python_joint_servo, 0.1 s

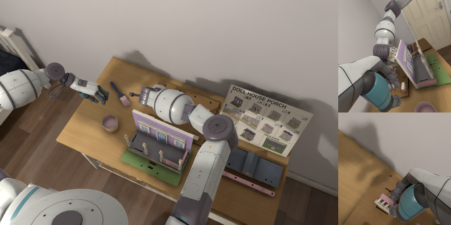R joints 97 10 -115 80 53 -64 92, 761 93 100, -6 -6 -100, 99 -9 -5, 5, tips 22 46 152, 33 71 154, 9 70 154. L joints 105 75 -111 101 141 -49 -77, 589 337 264, 6 -25 -97, -23 94 -26, 19, tips 21 -38 153, 34 -78 155, 9 -78 155. Torso joints 554. Base. Camera 79 -208 1441, 42 15 -89, 32 -95 0
right.servo_j([1.690, 0.180, -2.013, 1.404, 0.917, -1.118, 1.607])
right.gripper.move(0.005)
right.move_thumb(0.022, 0.046, 0.152)
right.move_index(0.033, 0.071, 0.154)
right.move_middle(0.009, 0.070, 0.154)
left.servo_j([1.838, 1.305, -1.929, 1.769, 2.462, -0.859, -1.342])
left.gripper.move(0.019)
left.move_thumb(0.021, -0.038, 0.153)
left.move_index(0.034, -0.078, 0.155)
left.move_middle(0.009, -0.078, 0.155)
torso.move(0.554)
base.move(0.000, 0.000, 0.000)

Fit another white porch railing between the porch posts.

right.servo_j([1.690, 0.179, -2.013, 1.402, 0.918, -1.119, 1.606])
right.gripper.move(0.000)
right.move_thumb(0.024, 0.063, 0.146)
right.move_index(0.032, 0.062, 0.151)
right.move_middle(0.008, 0.062, 0.150)
left.gripper.move(0.020)
left.move_thumb(0.022, -0.037, 0.153)
left.move_index(0.034, -0.079, 0.155)
